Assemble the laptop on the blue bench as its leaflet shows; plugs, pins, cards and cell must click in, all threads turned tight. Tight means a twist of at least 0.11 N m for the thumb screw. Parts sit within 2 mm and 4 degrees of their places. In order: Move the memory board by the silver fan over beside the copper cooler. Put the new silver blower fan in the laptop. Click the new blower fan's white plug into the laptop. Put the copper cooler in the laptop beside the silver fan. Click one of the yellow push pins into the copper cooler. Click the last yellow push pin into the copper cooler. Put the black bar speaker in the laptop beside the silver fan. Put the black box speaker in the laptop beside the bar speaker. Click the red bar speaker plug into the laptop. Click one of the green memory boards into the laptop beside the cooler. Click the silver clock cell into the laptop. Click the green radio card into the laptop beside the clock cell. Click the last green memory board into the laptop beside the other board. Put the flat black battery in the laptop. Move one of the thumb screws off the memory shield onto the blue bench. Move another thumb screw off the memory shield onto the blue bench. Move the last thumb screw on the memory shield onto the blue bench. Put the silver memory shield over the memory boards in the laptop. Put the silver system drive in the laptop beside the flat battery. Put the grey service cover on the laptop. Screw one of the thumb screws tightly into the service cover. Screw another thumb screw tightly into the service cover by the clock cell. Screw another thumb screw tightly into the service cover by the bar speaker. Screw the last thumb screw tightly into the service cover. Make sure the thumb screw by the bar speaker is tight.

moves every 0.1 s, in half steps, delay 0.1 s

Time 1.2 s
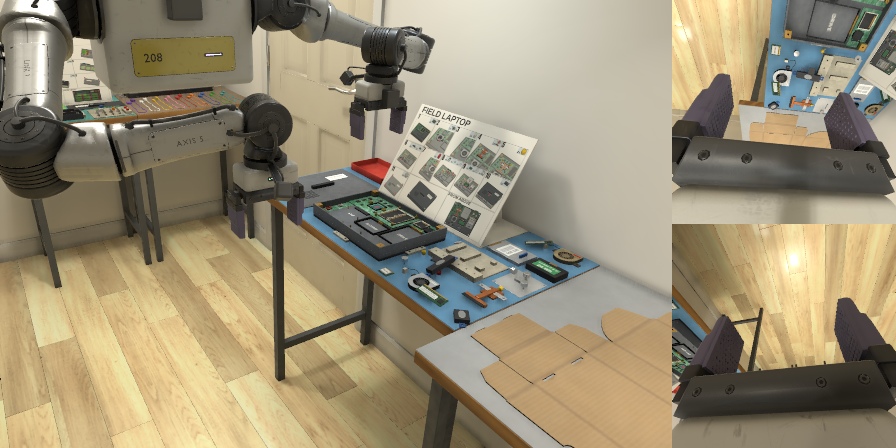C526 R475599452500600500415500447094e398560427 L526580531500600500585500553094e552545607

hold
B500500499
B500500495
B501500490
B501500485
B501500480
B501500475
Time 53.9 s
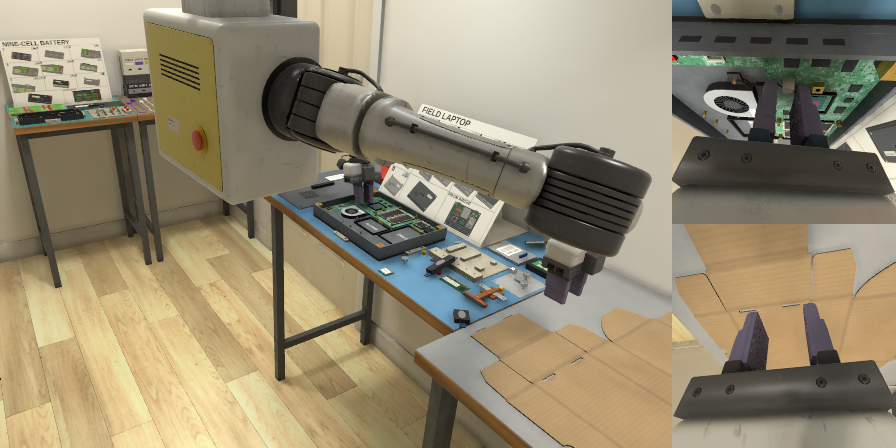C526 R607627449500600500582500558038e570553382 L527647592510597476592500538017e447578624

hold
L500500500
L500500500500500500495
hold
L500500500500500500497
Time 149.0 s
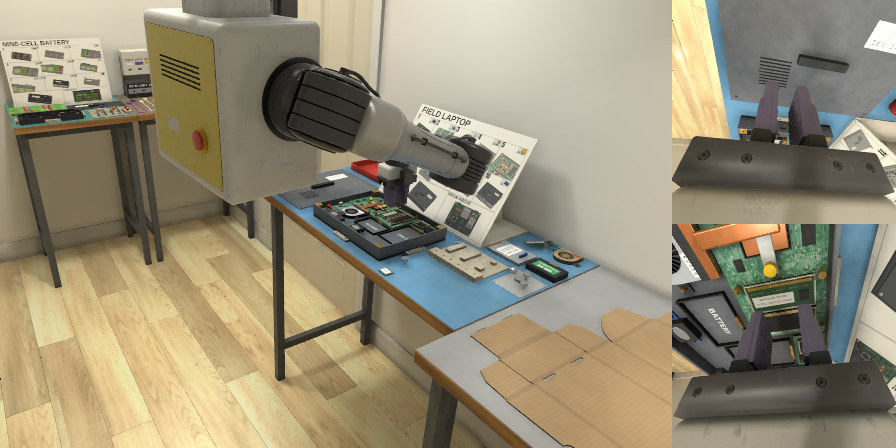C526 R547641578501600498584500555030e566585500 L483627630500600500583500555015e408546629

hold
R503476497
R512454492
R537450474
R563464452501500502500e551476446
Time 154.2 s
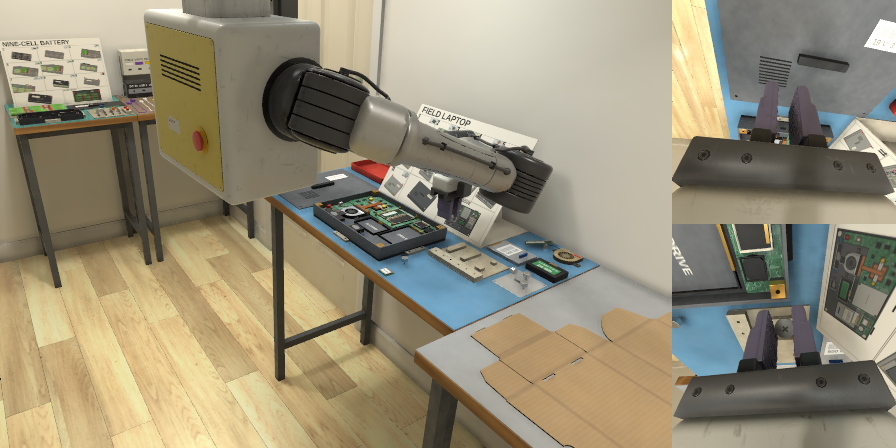C526 R574637553500600500575500566018e583581473 L483627629500600500583500555015e408546629

R468540511501486502500
R490540501
R499526498
hold
hold
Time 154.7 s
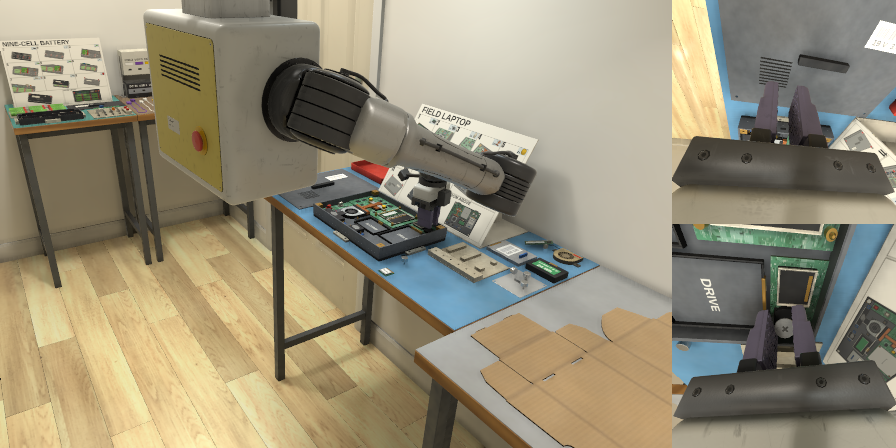C526 R565646556500600500566500575018e580585477 L482627630500600500583500555015e408546629

hold
hold
R501504502
R501508502
R498510501
R500508500
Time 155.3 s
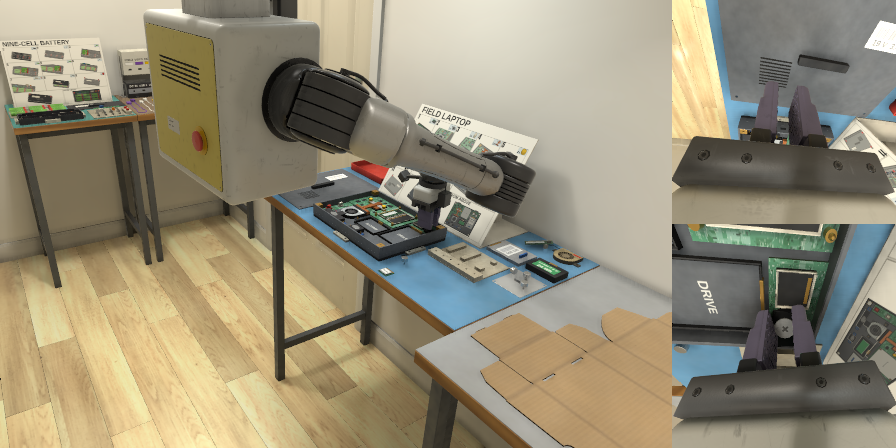C526 R566647556500600500567500575018e580586477 L483627630500600500583500555015e408546629

R500508500
R500508500
hold
hold
hold
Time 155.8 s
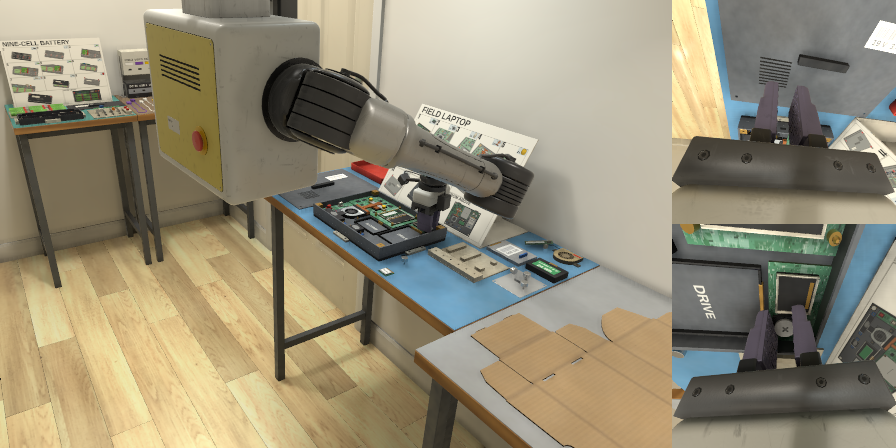C526 R566649556500600500567500575018e579587477 L483627630500600500583500555015e408546629

R500502500500500500510
R500502500500500500508
hold
hold
R501500502
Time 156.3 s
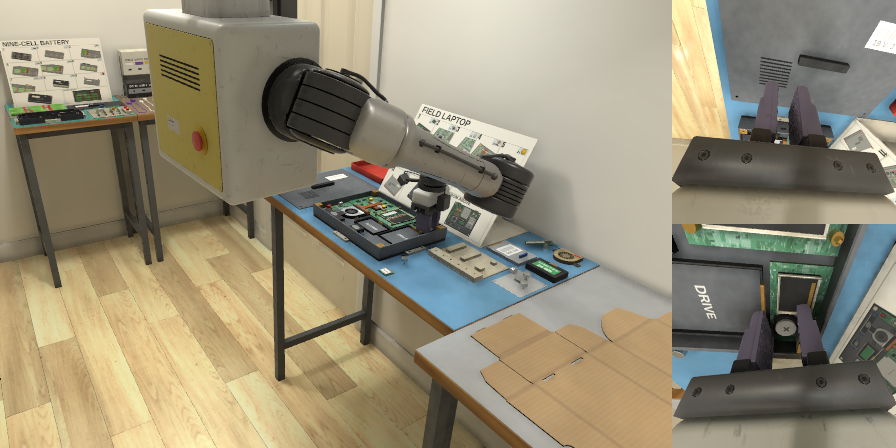C526 R565649556500600500567500575028e579587477 L482627629500600500583500555015e408546629

R498492505
R496486506500500500481
R495488504
hold
R500500500
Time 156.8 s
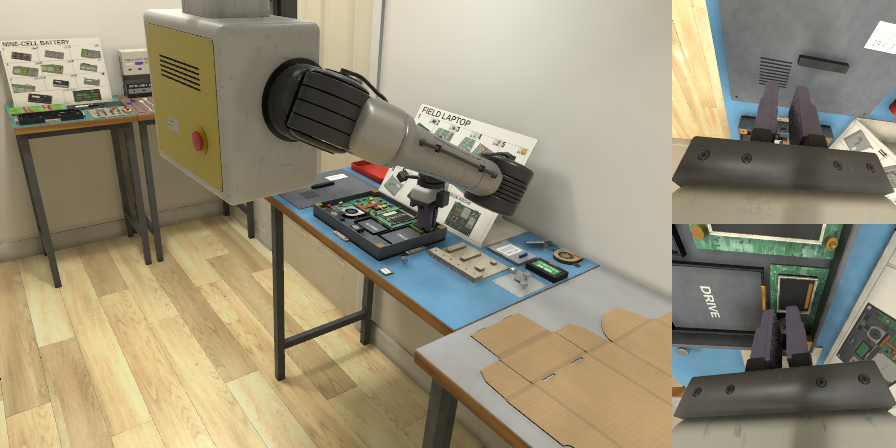C526 R565647557500600500567500575005e579586478 L482627630500600500583500555015e408546629

hold
R500506500
R500512500
R500512500
R500510500
R500512500
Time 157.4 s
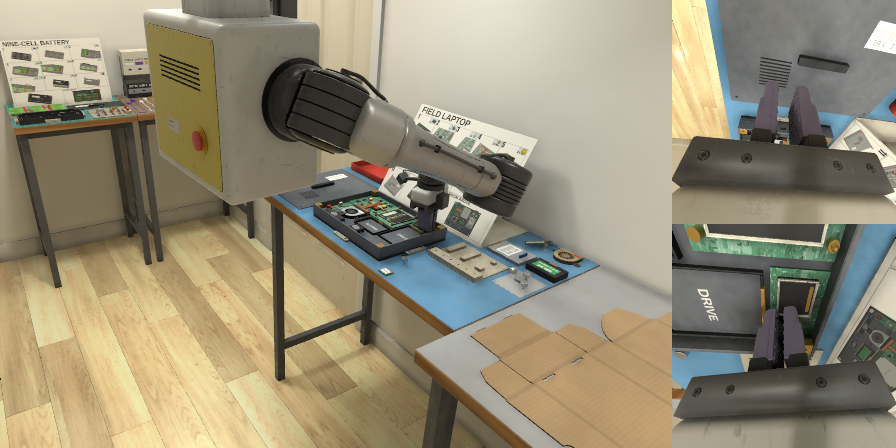C526 R565648557500600500567500575005e579587478 L483627630500600500583500555015e408546629

R500516500
hold
hold
R500494500
R500474500
R500458500
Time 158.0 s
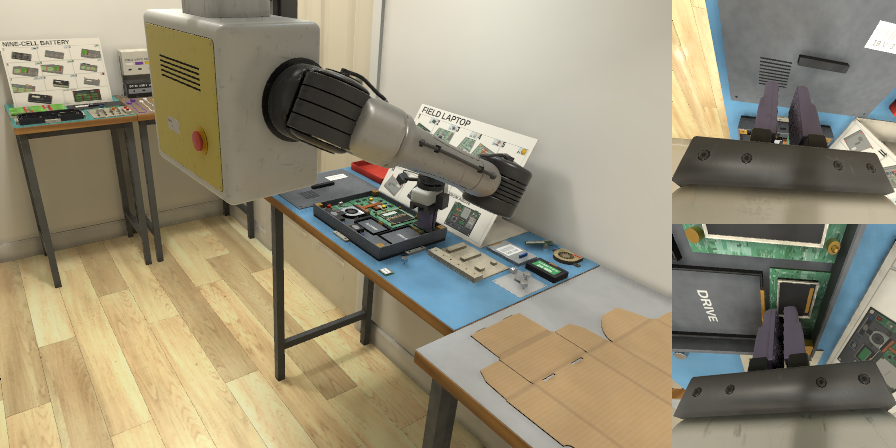C526 R565648557500600499567501575005e579587478 L482627630500600500583500555015e408546629

R502456499
R500474500
R500490500
hold
R500500500
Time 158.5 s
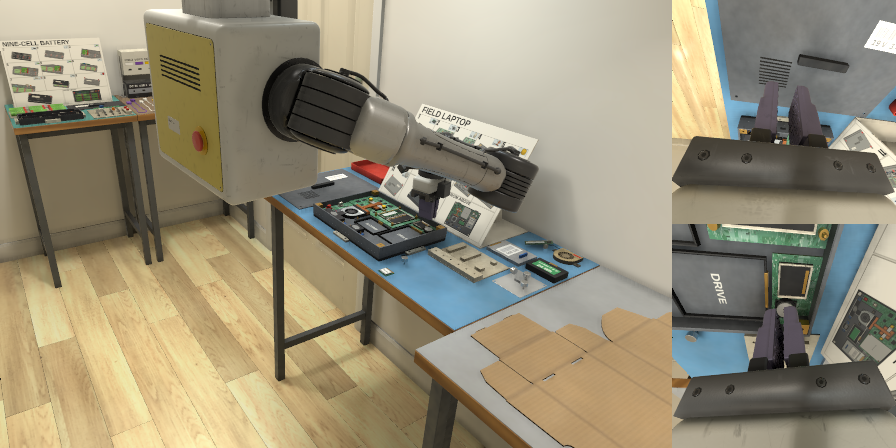C526 R565640557500600500567500575005e580584478 L483627630500600500583500555015e408546629

R497500497500500500524
R486500479500504500500
R472500457500508500500e511500466
R455502433500510500500
R443502418500514500500
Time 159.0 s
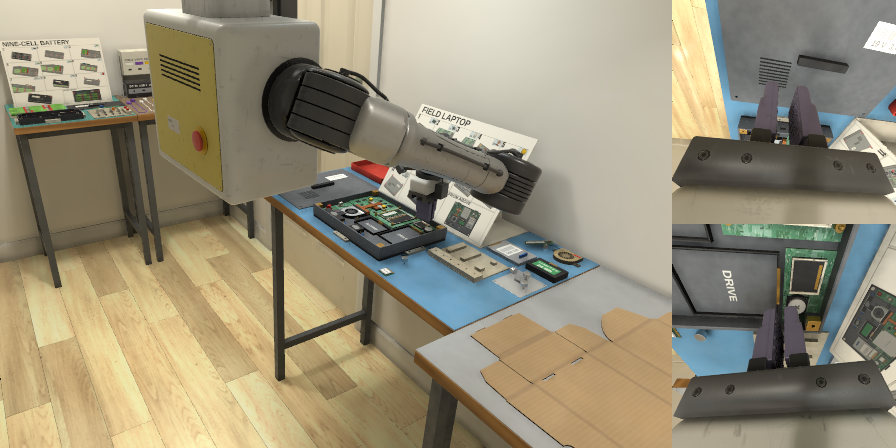C526 R562640553500600500569500573010e582584474 L482627630500600500583500555015e408546629

R435502408500516500500
R435500407500518500500
R435502407498518501500
R437502406498516501500
R439506413498514501500
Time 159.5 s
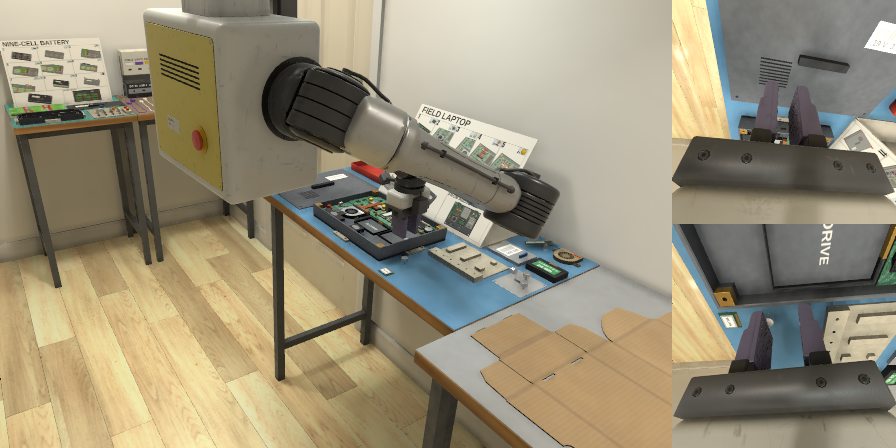C526 R546640529500600500578499562029e584588457 L482627630500600500583500555015e408546629

R448512425498514501500
R465526451501510502500
R483534476
R495524493
hold
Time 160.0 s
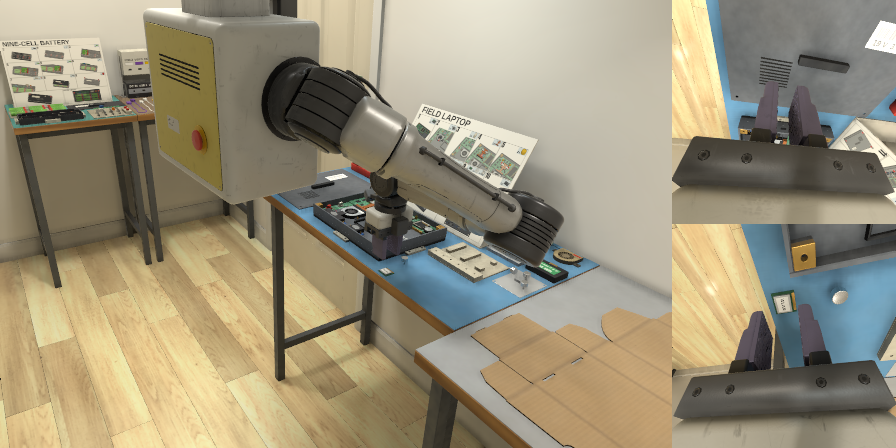C526 R534645513500600501584500554029e582594446 L482627629500600500583500555015e408546629

hold
R500500500
R499504498
R502516495e501498497
R507528491
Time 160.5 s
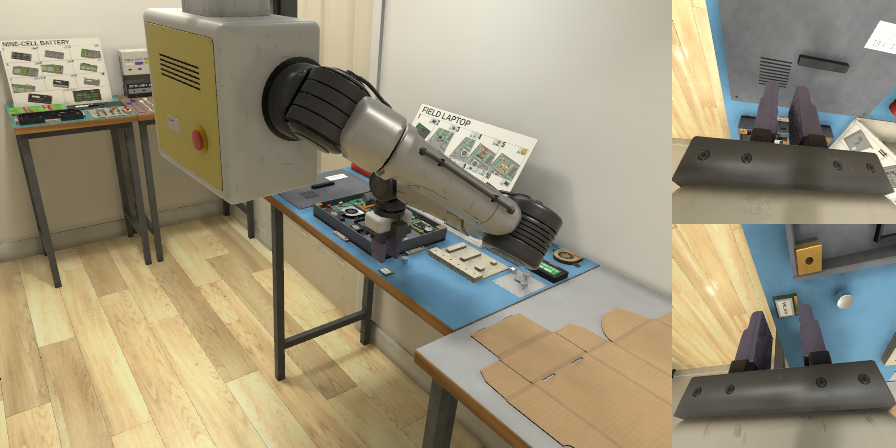C526 R534647513500600500584500554029e581594446 L482627630500600500583500555015e408546629

R506532494
R501530497
R500526500
R500518500
R500510500
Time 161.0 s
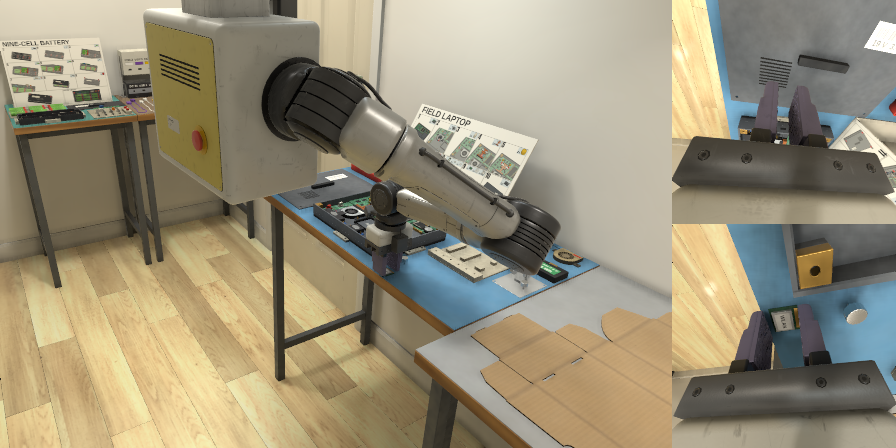C526 R535654512500600500584500554029e580596444 L482627630500600500583500555015e408546629

hold
R500500500
R500498500500500500496
hold
R500500500500500500496
hold
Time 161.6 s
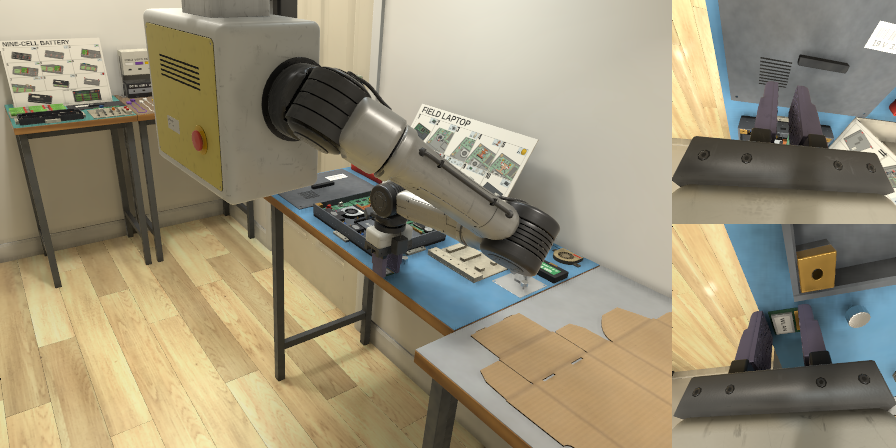C526 R535655512500600500584500554025e580597444 L482627630500600500583500555015e408546629

R500500500500500500496
hold
R500500500500500500496
hold
R500500500500500500496
R500500500500500500496
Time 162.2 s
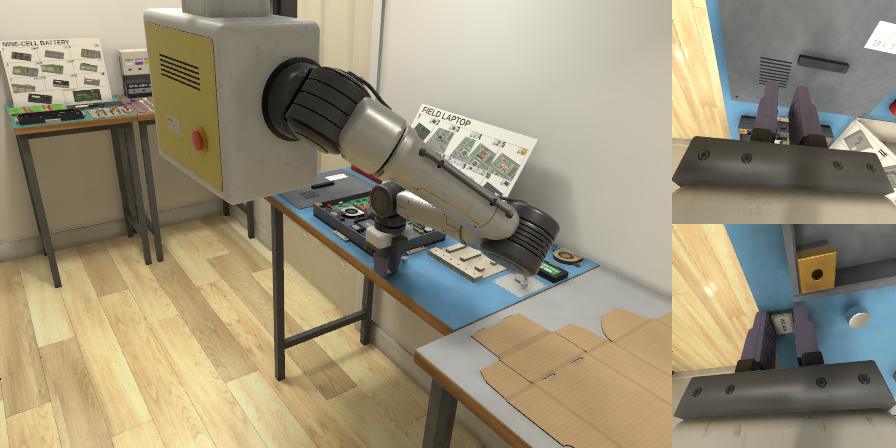C526 R535655512500600500584500554019e580597444 L482627630500600500583500555015e408546629

R500500500500500500496
hold
R500500500500500500496
R500500500500500500505
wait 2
R501476502
R505448507
R517432530
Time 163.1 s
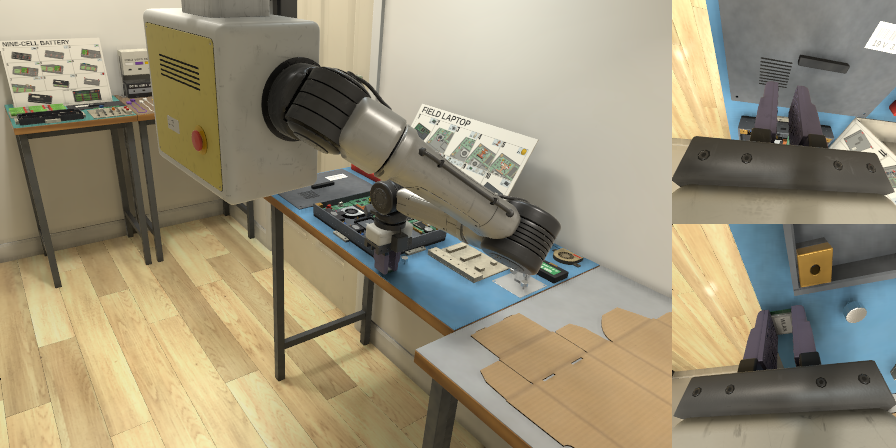C526 R535651512500600501584500554018e580596444 L482627630500600500583500555015e408546629

R531432557
R545452584
R552480598
R554496604
R557498605
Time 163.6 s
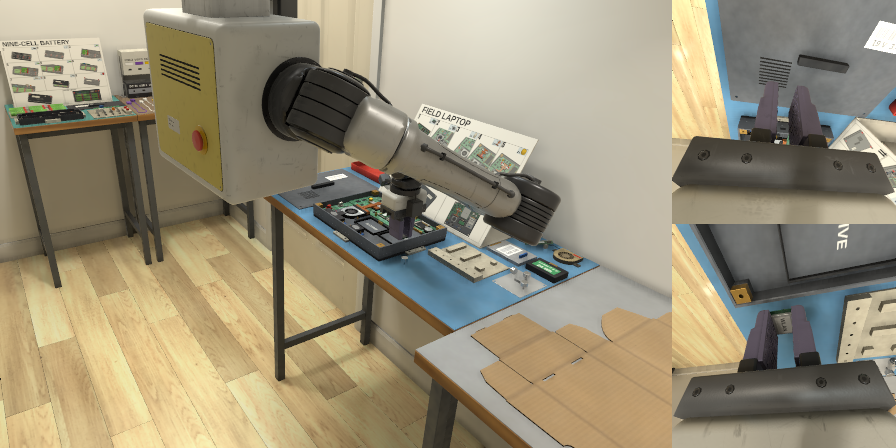C526 R546640531499600500584501554018e583589456 L483627630500600500583500555015e408546629

R557500607501498497500
R557502605
R551506596
R544514582e479488567
R530528553
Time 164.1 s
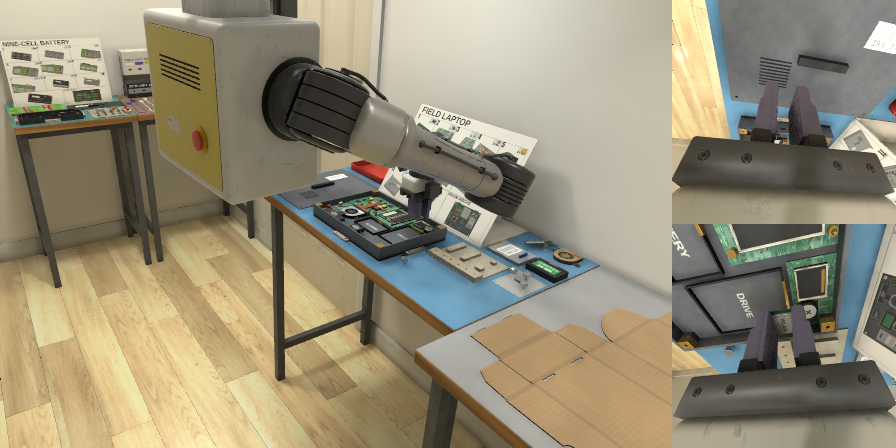C526 R560640558500600500584500555018e579586477 L483627630500600500583500555015e408546629

R516538526
R504530505
R500512500500500500500
hold
hold
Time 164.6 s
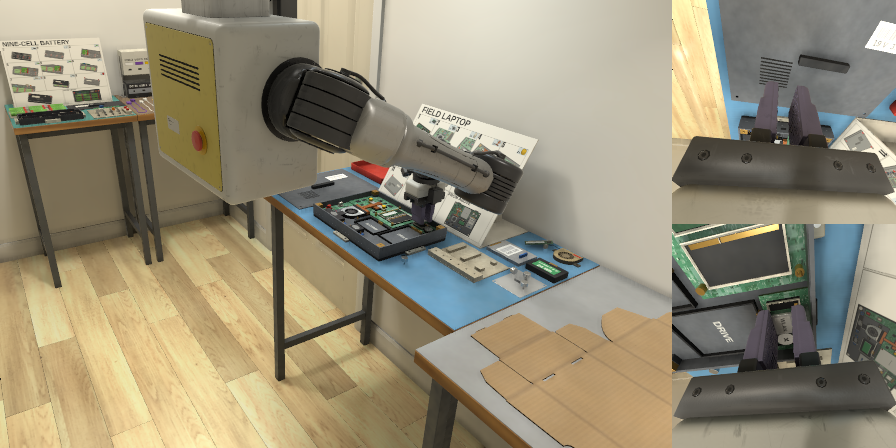C526 R563646563500600500584500555018e576587483 L482627629500600500583500555015e408546629

R500506500
R501510497497500499500
R501510497
R500508500
hold
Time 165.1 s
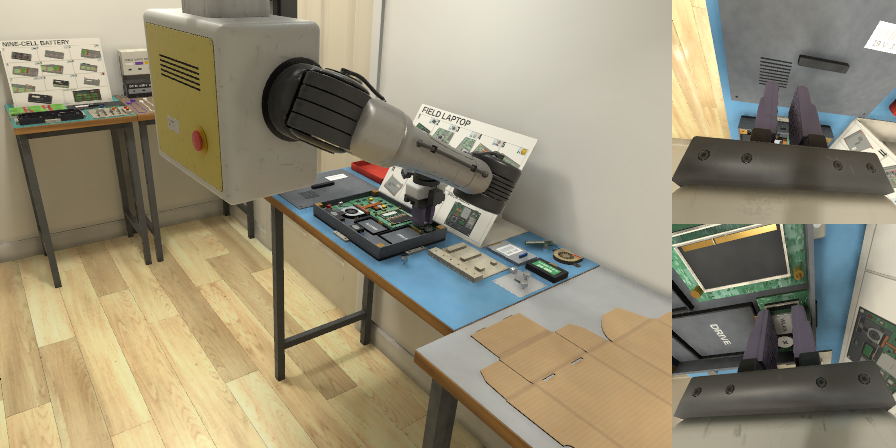C526 R563648563501600499584500555018e576588484 L482627630500600500583500555015e408546629

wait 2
R500500500500500500510
R500502500500500500508
hold
R500500500
hold
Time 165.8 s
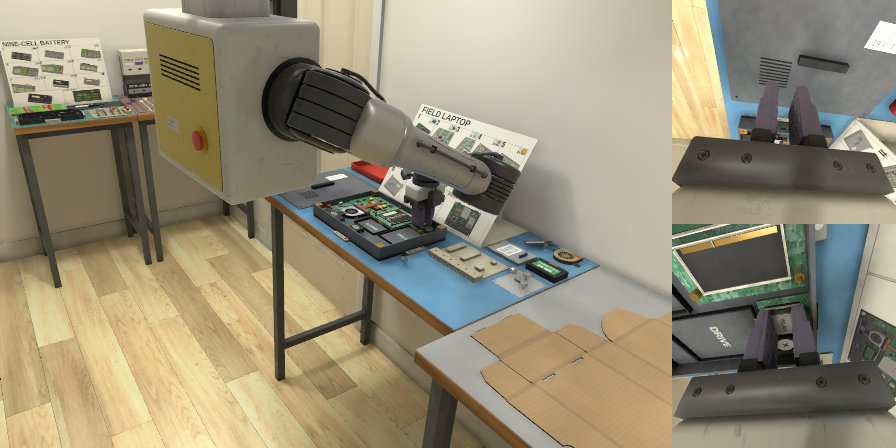C526 R563648563501600499584500555018e575588484 L482627630500600500583500555015e408546629

hold
hold
R500494500
R500488500500500500482
R500490500
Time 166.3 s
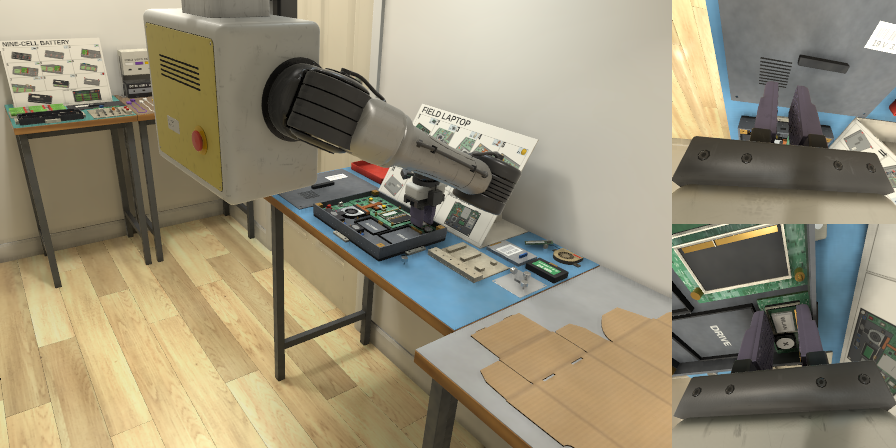C526 R563647563501600499584500555021e575588484 L482627630500600500583500555015e408546629

hold
hold
hold
R502506499
R500510500
R500512500
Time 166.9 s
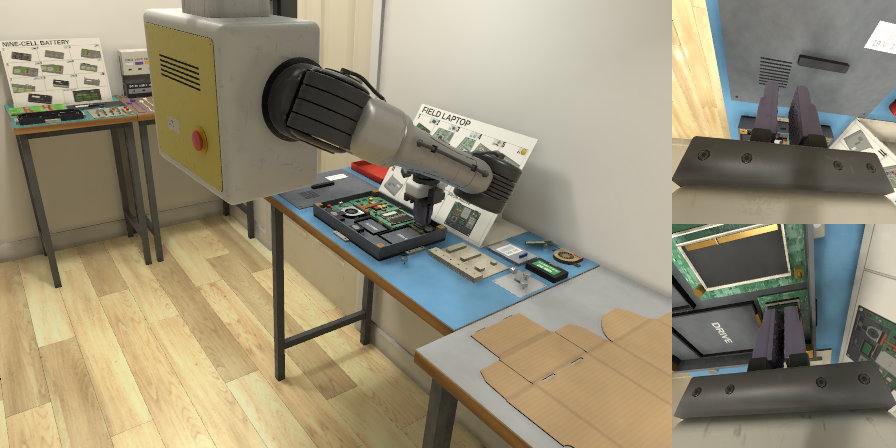C526 R563647563501600499584500555006e576587484 L483627630500600500583500555015e408546629

R498510501
R500512500
R500514500
R500516500
hold
hold
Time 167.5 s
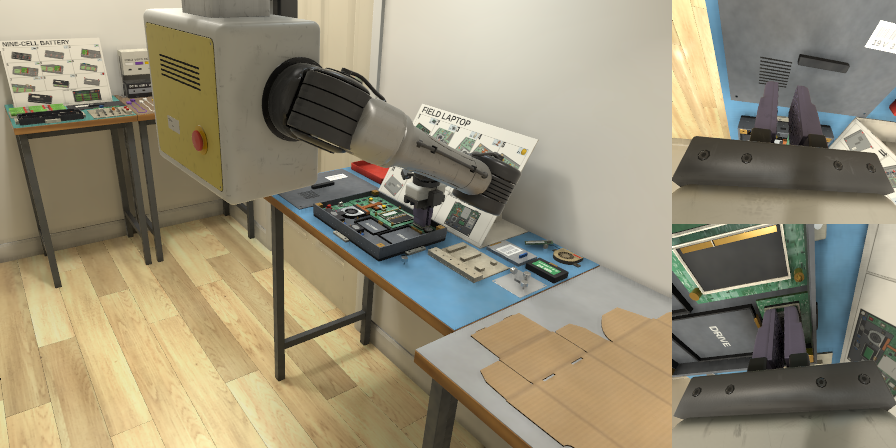C526 R563648563500600499584500555006e575588484 L483627629500600500583500555015e408546629

R500494500
R500474500
R500458500
R502456499
R502472499
R500492500
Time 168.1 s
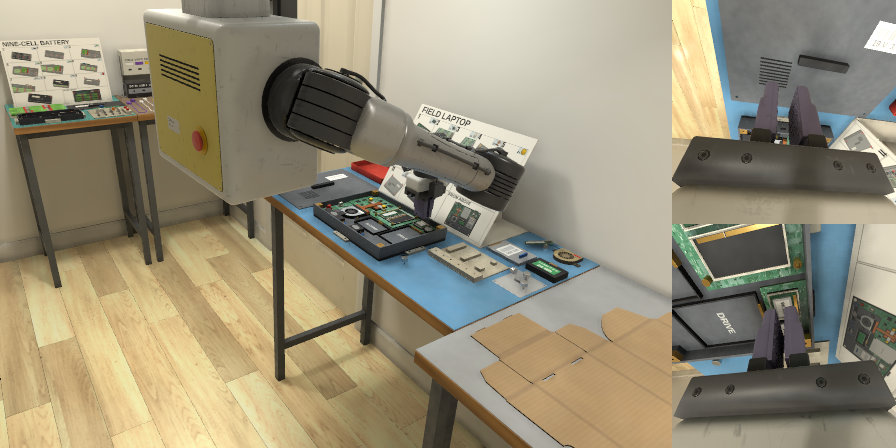C526 R563641563501600499584500555006e577585483 L483627630500600500583500555015e408546629

hold
hold
R516500479504506501540
R533500456511512500540
R549500434513518502540e534500411
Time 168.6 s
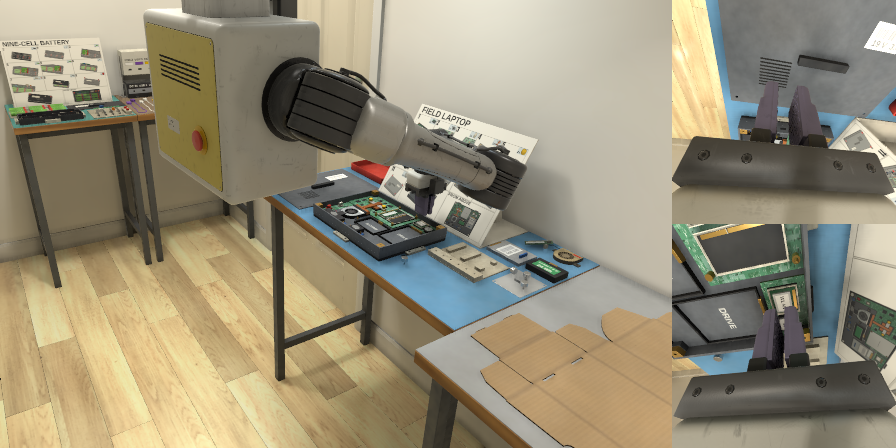C526 R564640562500600500584500554006e578585481 L482627630500600500583500555015e408546629

R556500425515520501540e533498397
R560500423517522500540e527498391
R559500422517522500540
R561500421518524502540
R564500424518524502538
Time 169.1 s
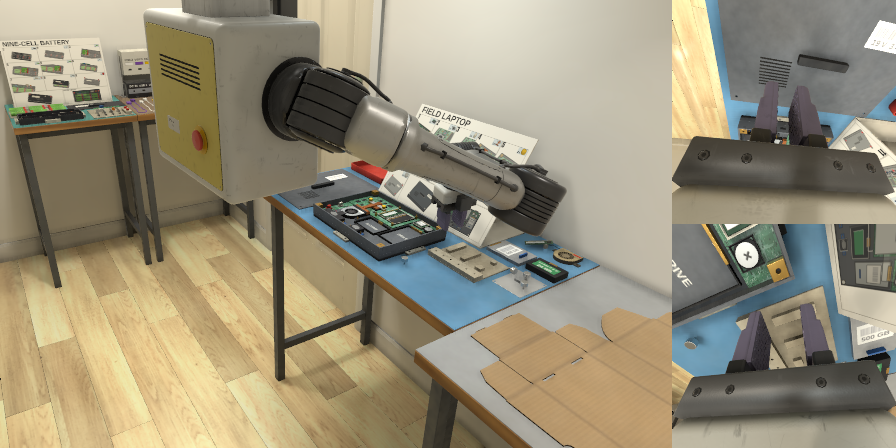C526 R579640542501599515593493537037e586585455 L483627630500600500583500555015e408546629

R575500437519526500500
R583500453521528499500
R593500480522528496500
R598498505521528494500
R599498533519526493500
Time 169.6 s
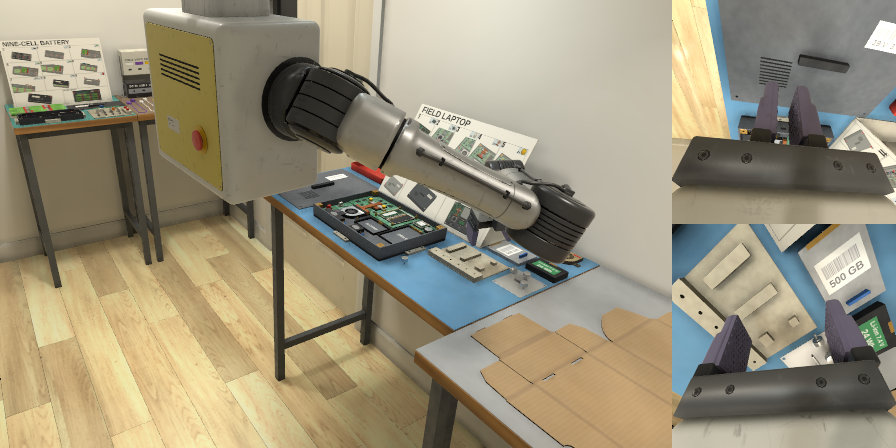C526 R599640528507595532599489511075e586584433 L482627629500600500583500555015e408546629

R594498549517524494500e503504544
R589498558517524494500e503504556
R587498560516524492500e499506564
R584500557516522492500e497508569
R576504553514520493500
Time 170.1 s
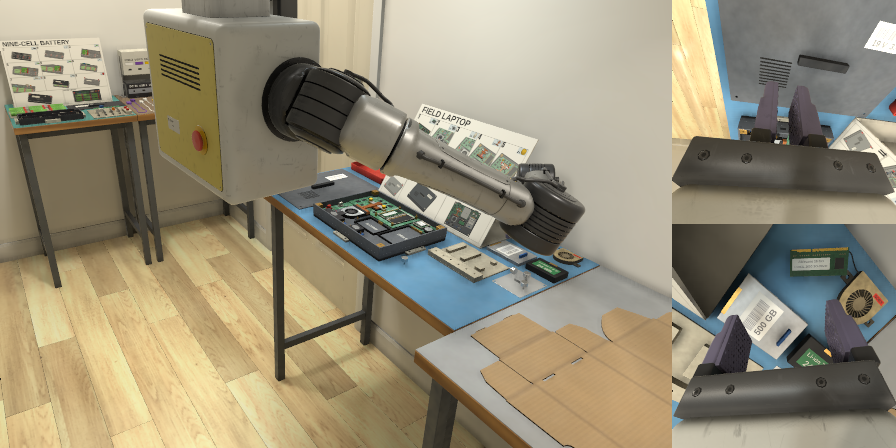C526 R624639540521588543598483486075e586585444 L483627630500600500583500555015e408546629

R552518539511514496500
R527528522506508498500
R509524507
hold
R501500502
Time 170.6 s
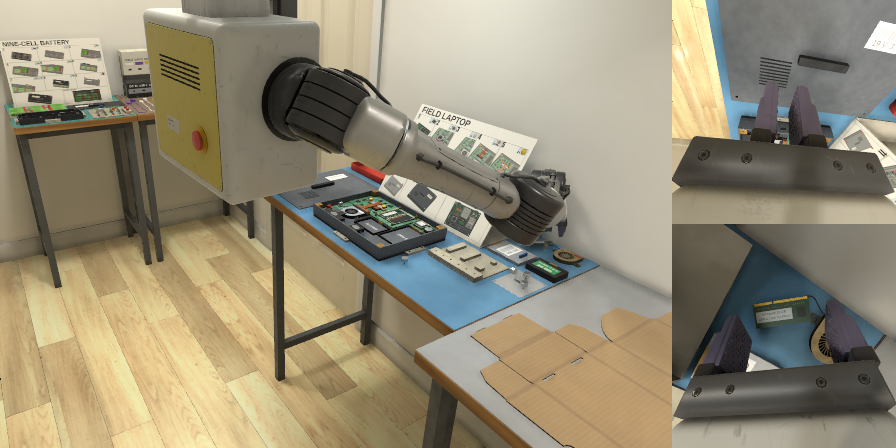C526 R636644548528583547595482474075e584588456 L482627630500600500583500555015e408546629

hold
R499502503
R501510508
R504518516
R502518518
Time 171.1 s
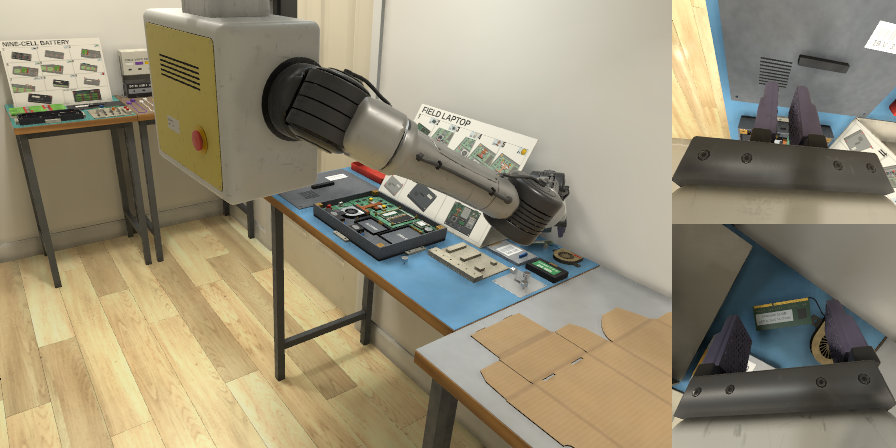C526 R637645548529583547595482474075e584589457 L482627629500600500583500555015e408546629

R500516513
R500514506
R503514501
R502512499
R500510500
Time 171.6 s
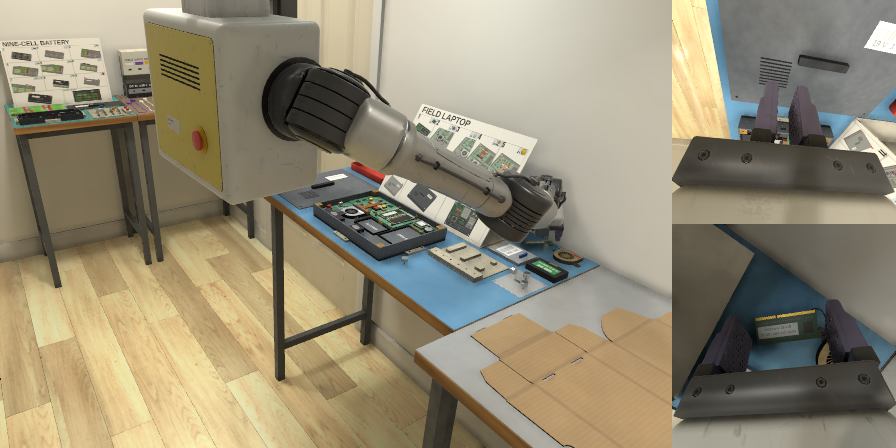C526 R637649551529583547595482474075e582590462 L482627630500600500583500555015e408546629

R498506501
hold
R500502500500500500496
R500500500
hold
hold
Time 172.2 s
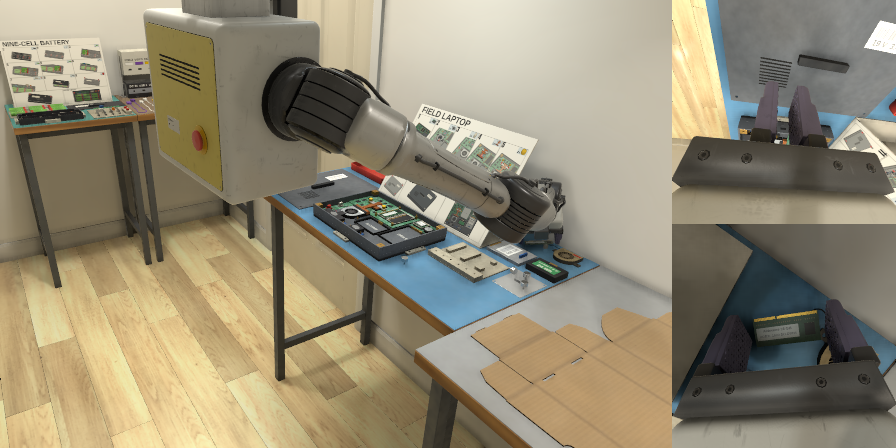C526 R637651551528583547595482474075e581591463 L483627630500600500583500555015e408546629

hold
R500500500500500500496
hold
R500500500500500500496
hold
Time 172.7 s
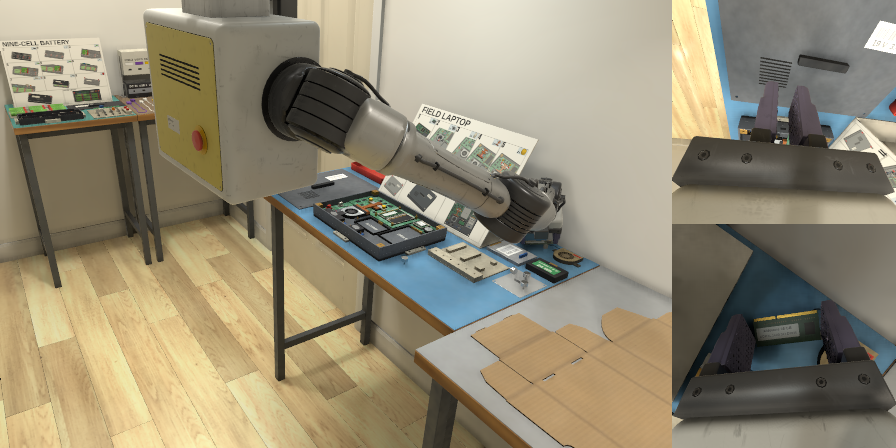C526 R637650551529583547595482474067e581591463 L482627630500600500583500555015e408546629

hold
R500500500500500500506
hold
hold
R500496500
R500492500
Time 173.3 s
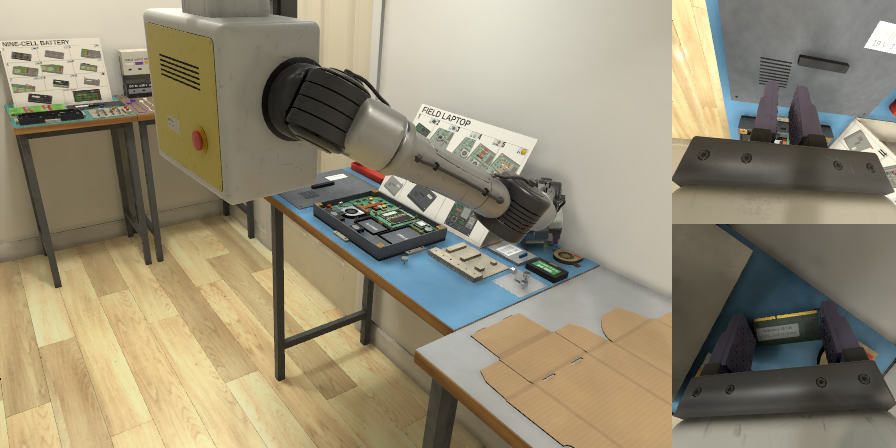C526 R637650551529583547595482474066e581591463 L482627630500600500583500555015e408546629

R499484498
R495478493
R489470476
R477466459502500499500
R451474447503500503500
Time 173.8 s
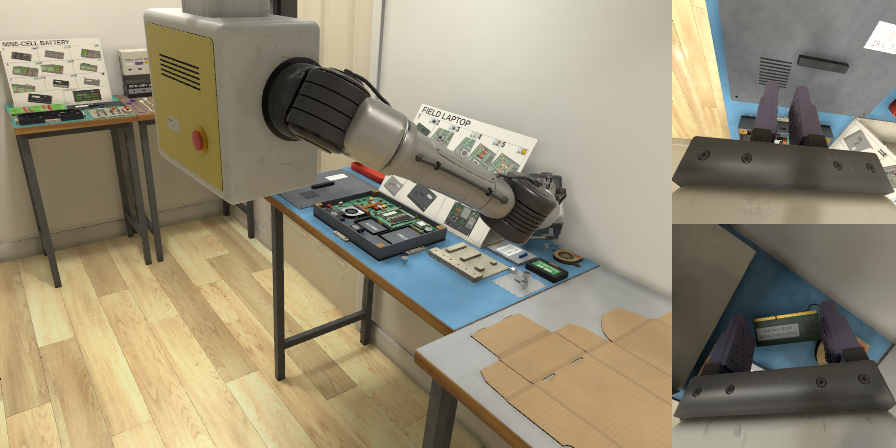C526 R636646549529583547595482474066e583589458 L482627630500600500583500555015e408546629

R427484443506502504500e504500403
R412494444506504506500e496502406
R406500446506504506500
R406502446506502506500
R406502446506502506500
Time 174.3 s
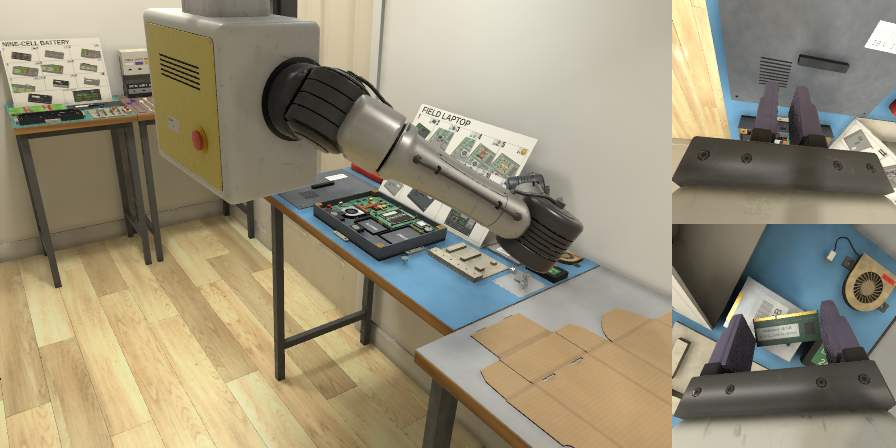C526 R617641535528582550595486471066e583590434 L483627630500600500583500555015e408546629

R408500446508504506500
R408500446508504506500
R408502446506504506500
R409502448506504506500
R409502448508502506500e477494440
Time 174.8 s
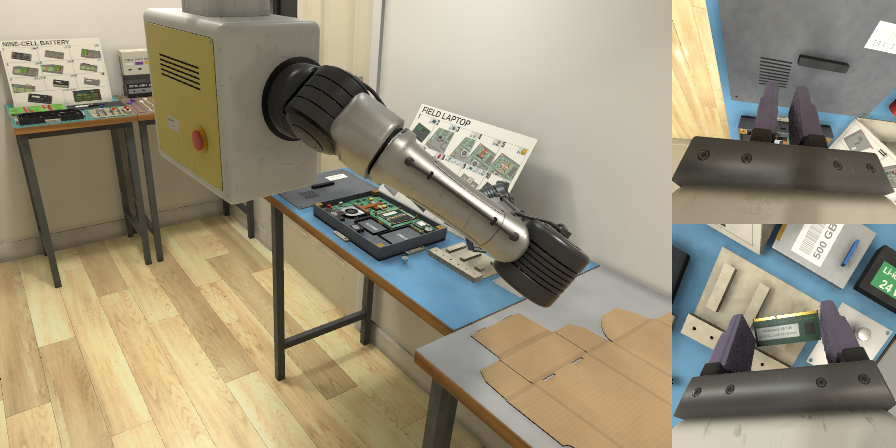C526 R593641520526580555594493467066e577592414 L482627630500600500583500555015e408546629

R409502448508502506500e475494443
R413508448506504506500
R422516454506504504500
R447532470
R474542486501500502500
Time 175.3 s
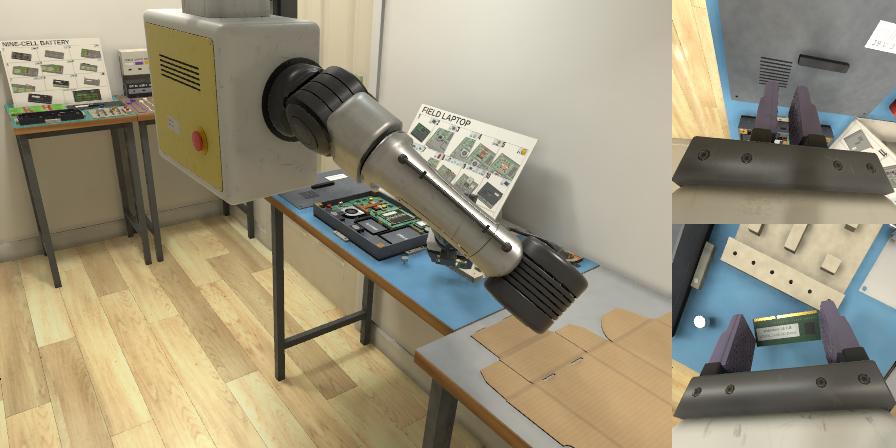C526 R570643506524577559593499463066e569592400 L482627629500600500583500555015e408546629

R492530496
R499512498
hold
hold
R501508502
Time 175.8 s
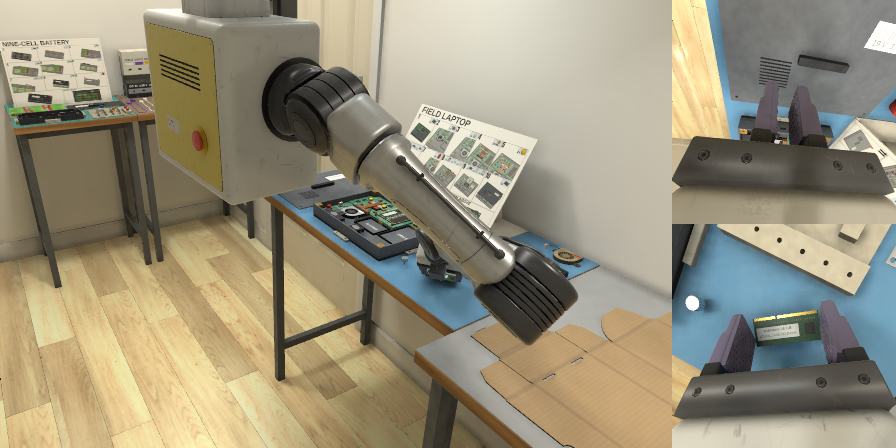C526 R566649504523577559593500463066e567594398 L482627630500600500583500555015e408546629

R501518502
R498518501
R498512501
R500506500
hold
